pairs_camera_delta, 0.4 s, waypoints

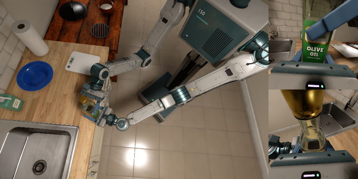R -237 102 732, -34 90 27, -93 -37 6, 62. L -257 120 804, -93 -35 14, 38 -85 37, 62. Camera 934, 8 -37 -92

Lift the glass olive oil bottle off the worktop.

R: position x=+1 y=-1 z=+0 rotation rx=+0.0 ry=+0.2 rz=+0.2 grip=+18 | L: position x=+1 y=+1 z=-1 rotation rx=-0.1 ry=-0.6 rz=-0.5 grip=-10
